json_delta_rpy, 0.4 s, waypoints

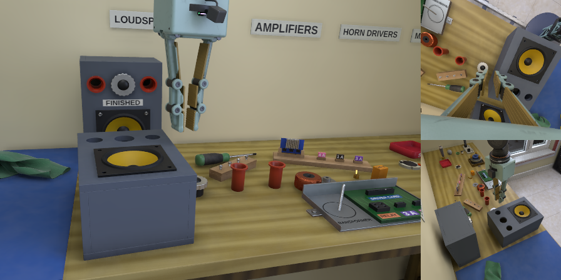R 533 -487 180, -2 2 -100, -29 96 3, 20. Camera -162 -335 369, 91 -27 -31, -27 -96 5

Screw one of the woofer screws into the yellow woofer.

{"arm": {"position": {"x": 91.3, "y": -108.9, "z": -60.1}, "rotation": {"roll": -1.0, "pitch": -0.9, "yaw": 10.2}}}
